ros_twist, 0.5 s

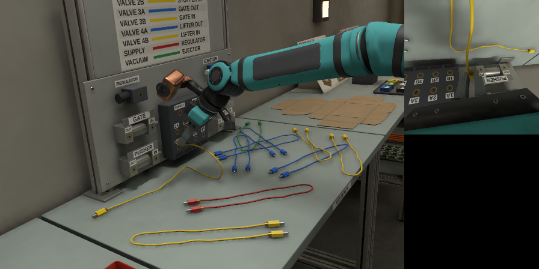R 764 407 118, 41 47 -78, -75 66 1, 12. Camera -236 702 472, 90 -31 -31, -35 -93 -7

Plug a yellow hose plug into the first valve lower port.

twist: {linear: {x: 0.052, y: -0.039, z: -0.064}, angular: {x: 0.00, y: 0.00, z: -0.33}}
gripper: {position: 0.000}
